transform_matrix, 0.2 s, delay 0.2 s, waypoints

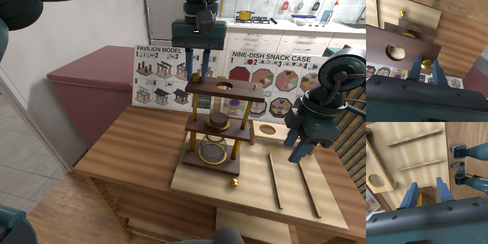R 441 -185 173, 0 0 -100, -100 0 0, 43. L 502 78 314, 0 0 -100, -2 100 0, 24. Base. Camera 112 20 492, 75 18 -64, 23 -97 0
right matrix: -0.003 -1.000 0.002 0.441 -1.000 0.003 0.002 -0.185 -0.002 -0.002 -1.000 0.173; gripper: 0.043
left matrix: -1.000 -0.017 0.000 0.502 -0.017 1.000 0.001 0.078 0.000 0.001 -1.000 0.314; gripper: 0.024
base: 0.000 0.000 0.000

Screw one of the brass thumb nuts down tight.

right matrix: 0.008 -1.000 0.003 0.441 -1.000 -0.008 0.002 -0.185 -0.002 -0.003 -1.000 0.173
left matrix: -0.575 0.818 0.001 0.502 0.818 0.575 -0.006 0.075 -0.006 -0.003 -1.000 0.314; gripper: 0.000
